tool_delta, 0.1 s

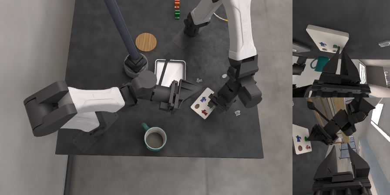R 169 741 263, 98 9 -18, 8 -100 -3, 36. L 272 909 248, -37 83 -41, 75 1 -67, 9. Camera 927, 0 95 30, 100 0 0

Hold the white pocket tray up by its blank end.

R500500500500500500500 L501497498501501499491
